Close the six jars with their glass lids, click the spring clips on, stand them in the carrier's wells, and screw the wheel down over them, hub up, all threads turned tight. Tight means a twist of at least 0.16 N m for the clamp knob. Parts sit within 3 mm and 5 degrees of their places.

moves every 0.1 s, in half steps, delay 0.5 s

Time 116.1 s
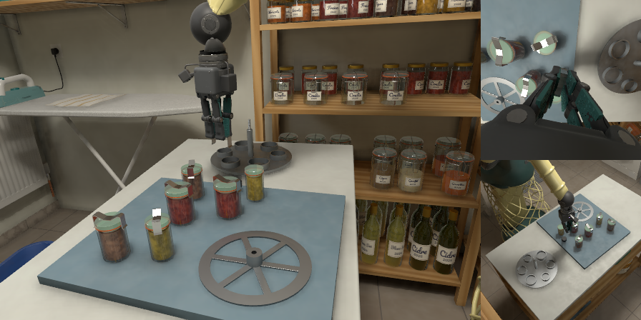C522 R488561443499600501559500581014e563410444

R514508494
R505504497
hold
hold
hold
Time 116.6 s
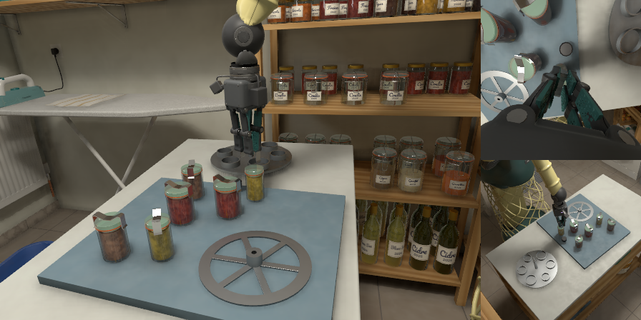C522 R504568435500600500571500570014e565406434

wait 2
R499508499
R500516497
R501524499
R500528500
R500526500
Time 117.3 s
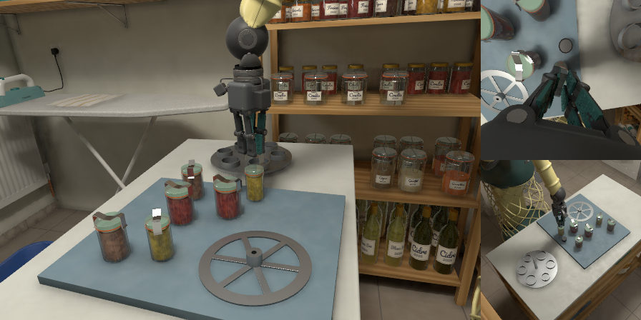C522 R504568434500600500572500570014e565406433

R500526500e482518508
R500526500
R500524500
R501526499
R501530499
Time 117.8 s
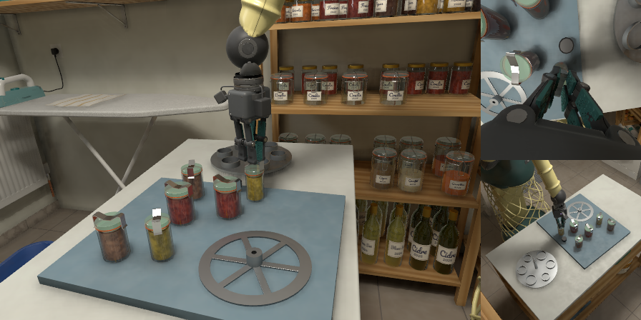C522 R504574434500600500572500570014e560410433

R501522499
R500510500
R500496500
R501480499
R501472499
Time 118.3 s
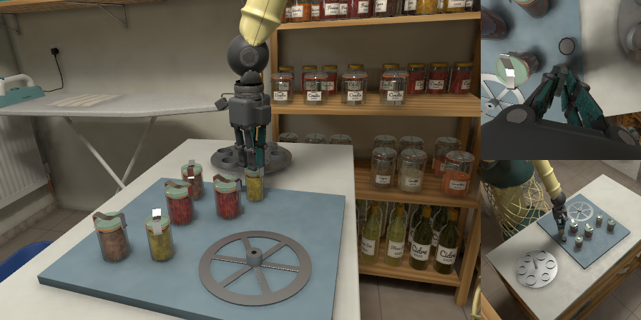C522 R504576434499600500572500570014e558412434

R501476499
hold
hold
R500498500
hold
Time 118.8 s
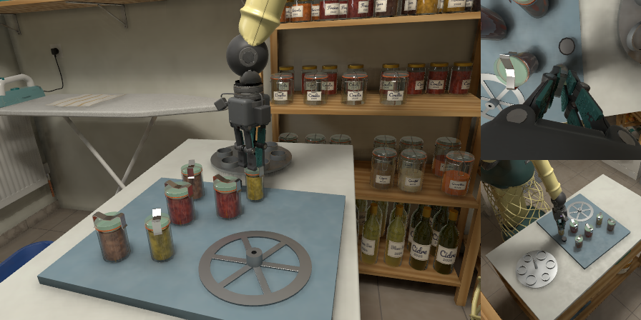C522 R504574434500600500572500570014e561409434

hold
hold
R500502500
R500506500
R500512500
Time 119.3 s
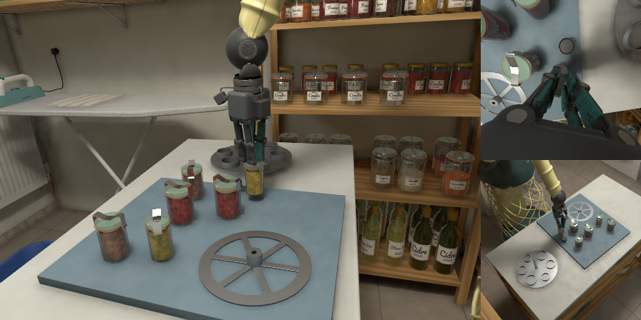C522 R504573434500600500572500570014e562409434

R500516500
R501512499
R501508499500500500510
hold
hold
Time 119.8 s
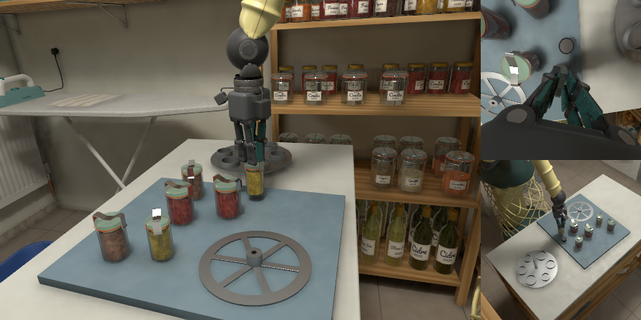C522 R504574434500600500572500570014e561410434

hold
hold
R500496500
R500492500
R501486499
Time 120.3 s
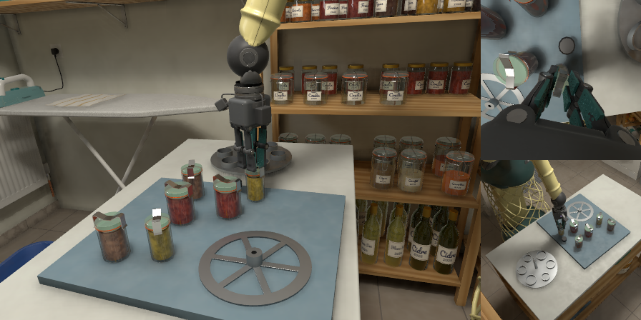C522 R504576434500600500572500570024e559411434

R503482497500500500532
R504482496
R504486496
R503490497
R503492497
hold
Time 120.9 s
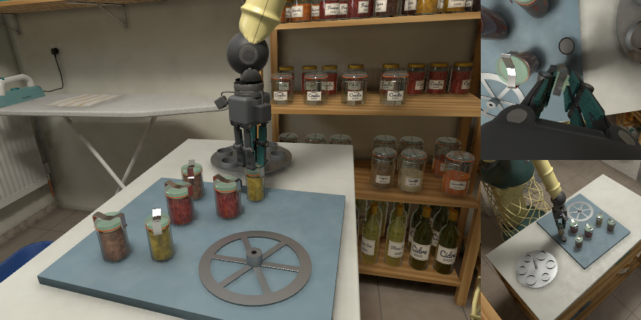C522 R504574434500600500572500570024e561409434

R500500497
hold
hold
hold
hold
